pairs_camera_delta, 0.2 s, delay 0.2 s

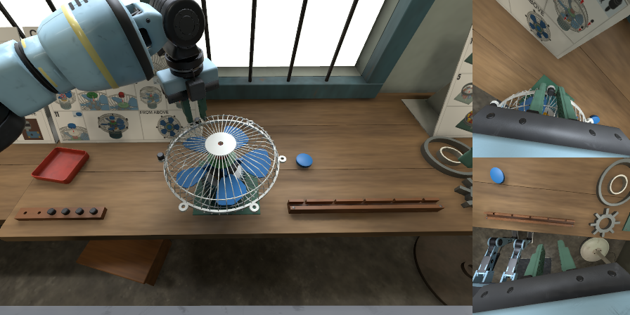R 386 -3 338, 0 62 79, 94 -26 20, 27. L -95 -97 507, 0 62 79, 87 -39 30, 23. Base. Head 0 52. Camera 1261, 0 -62 -79

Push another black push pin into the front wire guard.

R: position x=+0 y=+0 z=+0 | L: position x=-8 y=-22 z=-35 rotation rx=+0.1 ry=-0.3 rz=-0.4 | base forward=+0 left=+0 turn_left=+0.0
